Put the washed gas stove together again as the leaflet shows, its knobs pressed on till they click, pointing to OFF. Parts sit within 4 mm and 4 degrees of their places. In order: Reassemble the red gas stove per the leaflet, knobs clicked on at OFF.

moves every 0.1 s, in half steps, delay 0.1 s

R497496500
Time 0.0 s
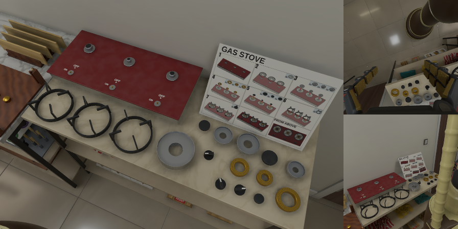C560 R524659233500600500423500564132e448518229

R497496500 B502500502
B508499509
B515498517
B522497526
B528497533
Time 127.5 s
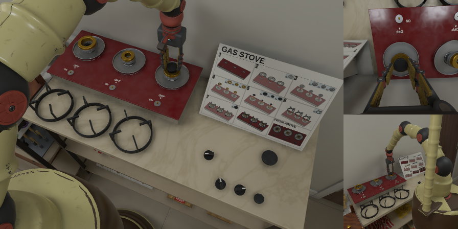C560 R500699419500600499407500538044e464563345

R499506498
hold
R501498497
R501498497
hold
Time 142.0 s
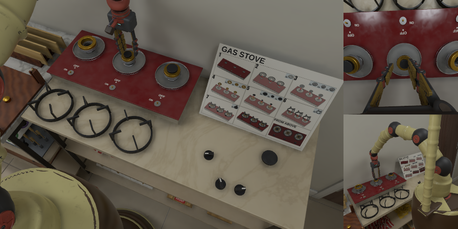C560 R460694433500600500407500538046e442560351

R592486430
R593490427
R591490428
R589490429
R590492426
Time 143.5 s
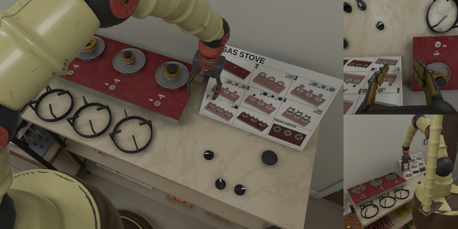C560 R533694378499600500407499537074e481552322

R585534434
R582536433
R582534433
R582534433
R582534433
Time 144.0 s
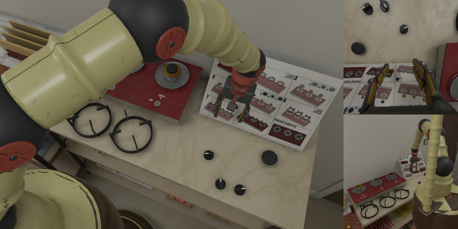C560 R557704360499600500407499538074e496562314

R582536433
R582536433
R582534433
R581532436
R578532438
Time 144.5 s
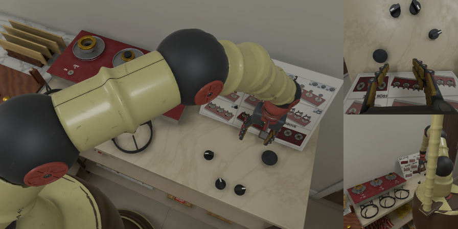C560 R580715343499600500407499538074e510576305

R566530446
R550520457
R530510475
R510500490
hold
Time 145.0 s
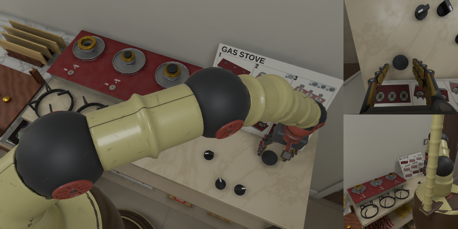C560 R592720334499600500407499538074e517585300

hold
hold
hold
hold
hold
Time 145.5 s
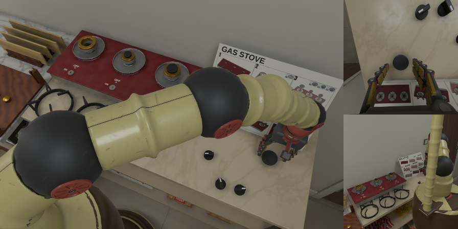C560 R592720334499600500407500538074e517585300

R496496500
R492496502
hold
R496494500
hold
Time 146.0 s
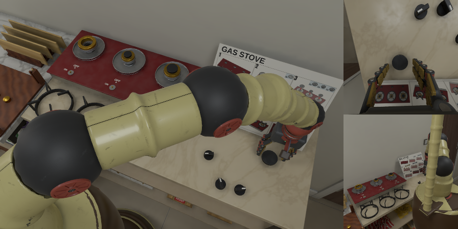C560 R591720334500600499407500538074e516585301

hold
R499506498
R500516496
R498522496
R499520498501500497472
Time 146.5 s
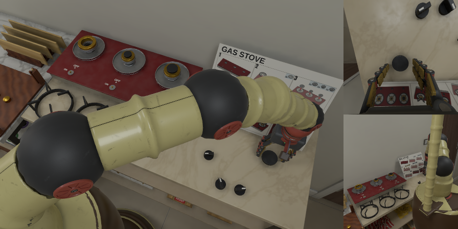C560 R592724334499600499407500538074e517588301

R497516499
R495510498
hold
hold
hold
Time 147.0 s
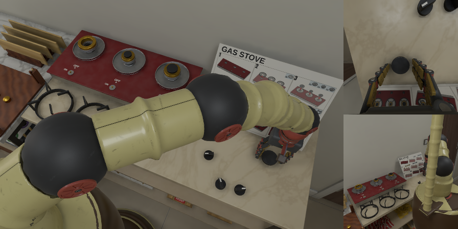C560 R592727334500600500407500538066e517590301

hold
hold
hold
hold
R492480502
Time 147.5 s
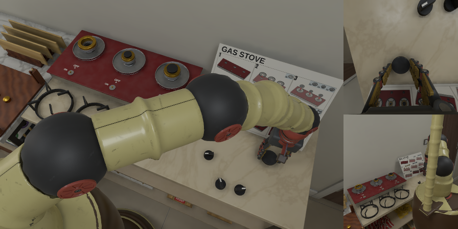C560 R592727334500600500407500538056e517590301

R482464510
R456454528
R427456546
R411460557
R408464561
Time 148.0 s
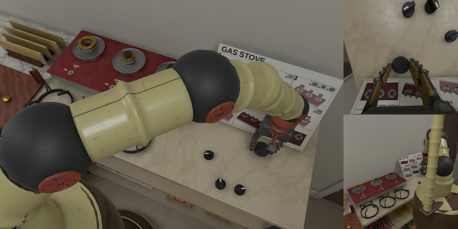C560 R578718343501600500407501538056e509576306

R406468562
R408468561
R408468561
R405466560
R405466560
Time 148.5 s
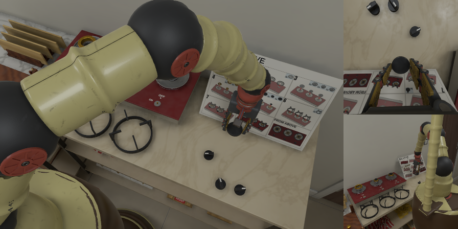C560 R554710359501600500407501538056e496564315

R406466562
R406468562
R406468562
R406468562
R406468562
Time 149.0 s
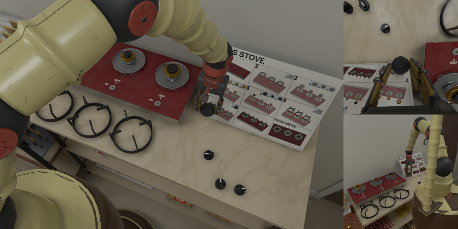C560 R529702376501600500407501538056e480555324

R406468562
R406468562
R405470560
R404472563501500502500
R405476565
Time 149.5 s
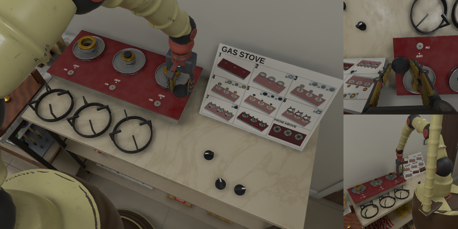C560 R503695392501600500407501538056e465549331

R405480565
R406484562
R406488562
R404492563
R404492563
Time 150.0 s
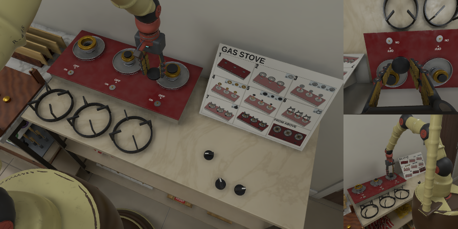C560 R478692410501600499407501538056e451549339

R406492562501500502500
R408490561
R408492561
R406494562
R406496562
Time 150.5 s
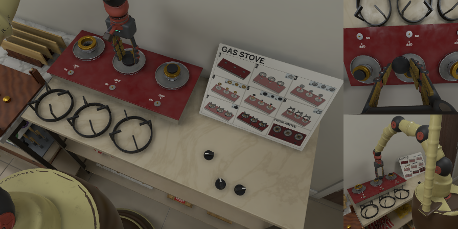C560 R452691427501600499407501538056e437554347

R406496562
R408496561
R408498561
R408500561
R408500561
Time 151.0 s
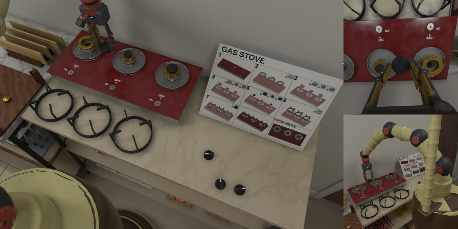C560 R426692444501600499407501538056e424564356

R409498558
R414498556
R432498543
R453500527
R479500511
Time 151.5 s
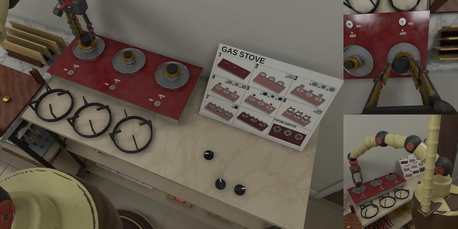C560 R406693458501600499407501538056e413576363

R496502502
hold
R503496496501500502500
hold
R500496496
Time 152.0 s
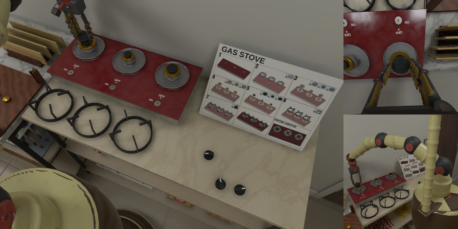C560 R405694458500600500407500538056e413577363

hold
hold
hold
hold
hold
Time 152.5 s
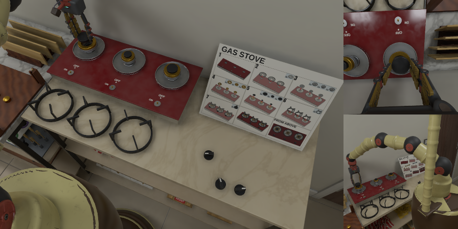C560 R405694458500600500407500538056e413577363

R504494495
R505494493
hold
hold
hold
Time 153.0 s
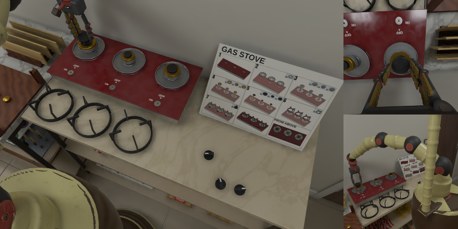C560 R406694458500600500407500538056e413577363

hold
hold
hold
R503504496
R504514498
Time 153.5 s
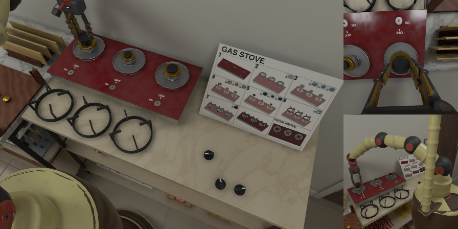C560 R406694458500600500407500538056e413577363

R504520498
R501518497
R502514495
R502506495
R503500496
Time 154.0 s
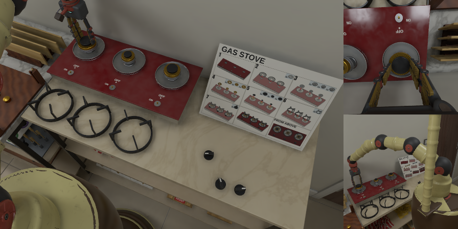C560 R406700458500600500407500538056e414581364

hold
hold
hold
hold
R500498496500500500514
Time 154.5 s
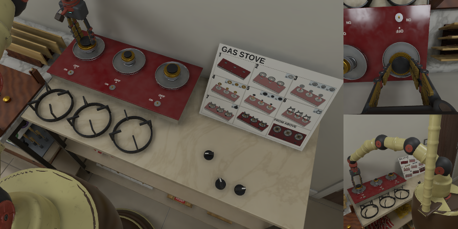C560 R406700458500600500407500538056e414581364

hold
hold
hold
hold
hold
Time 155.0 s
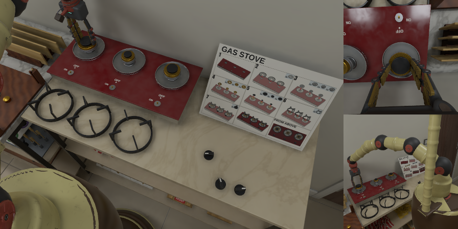C560 R406700458500600500407500538071e413581364

hold
hold
R502484495
R500466491500502500500
R491458471500510500491
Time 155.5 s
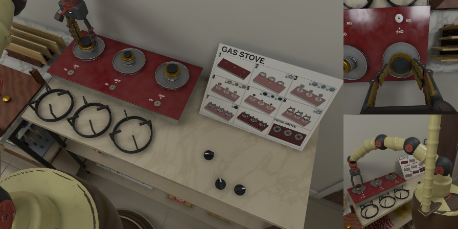C560 R406698457500600500408500538070e413579363

R479470436500518500500
R470486407500524500500
R467492397500526500500
R466500395498528501500
R467510397498528501500
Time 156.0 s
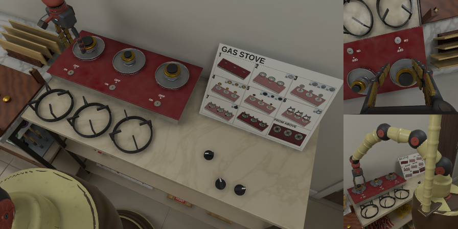C560 R399694435500600501418500557064e410559352

R468516399498528501500
R468516399498528501500
R467518397498528501500
R467518397498528501500
R467518397497528499500
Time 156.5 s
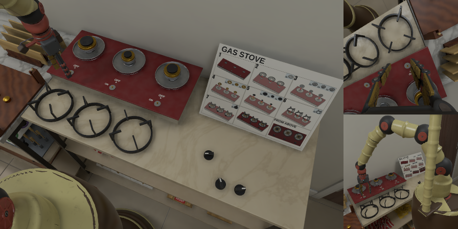C560 R390700408500600501436499577061e404550341

R468516399497526499500
R468518399498526501500
R470518403498526501500
R475514416498522501500
R482508437498516501500
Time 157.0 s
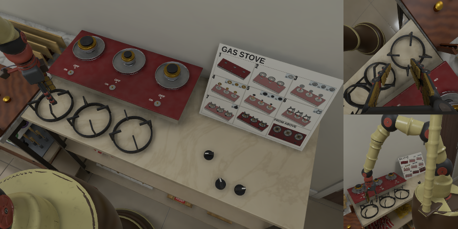C560 R382705383500600500456500590061e398545332

R491504462498510501500
R496500484
R500498496
hold
hold
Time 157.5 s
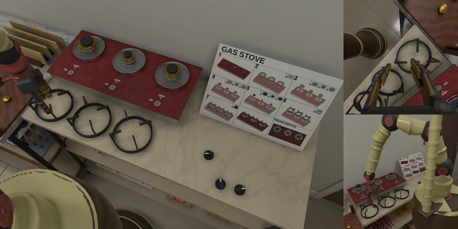C560 R380706378500600500460500592061e397545331

hold
R506510499503502501500
R510524501
R509532500
R504530500500500500465
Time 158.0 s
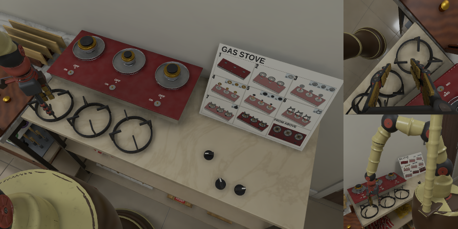C560 R382711379500600500461500592061e397548333

R502522499
R501512497
hold
hold
hold
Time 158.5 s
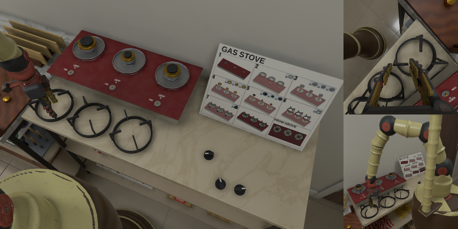C560 R382715379500600500461500592047e396551335

hold
hold
hold
hold
hold
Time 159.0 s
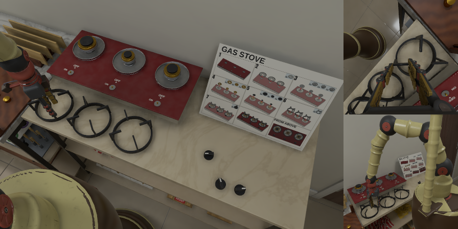C560 R382715379500600500461500592046e396551335

hold
hold
hold
R500498500
hold
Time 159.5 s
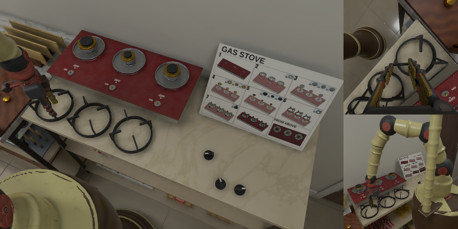C560 R382715379500600500461500592046e396551335

R500498500
hold
hold
R502488499
R501476497
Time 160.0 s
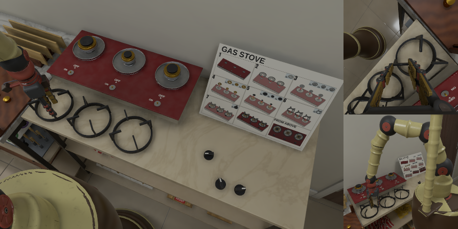C560 R382714379500600500461500592046e396551335

R499454498
R501432497
R504410503
R507398510
R513392525
